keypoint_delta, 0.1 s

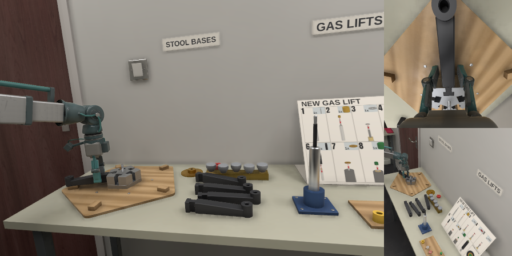R -363 299 810, 0 100 0, -11 0 99, 41. Base. Camera 343, -1 17 98, 100 7 0

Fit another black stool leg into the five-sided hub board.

R501483499500499501500499501 B500500500
